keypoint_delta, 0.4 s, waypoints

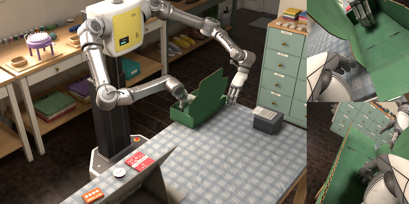R 150 1152 1637, -3 100 -1, 83 3 55, 74, tips 11 6 134, 25 96 136, 7 96 136, -11 97 131. L 426 1145 1776, 2 100 6, 52 -6 85, 104, tips 7 23 126, 25 -126 127, 6 -126 127, -12 -127 123. Base. Camera 2059, -2 55 84, 100 4 0

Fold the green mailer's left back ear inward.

R499521501497500497504500501t500500500i500500500m500500500r500500500 L499500501501500499501499499t500500500i500501500m500500500r500500500 B500500500
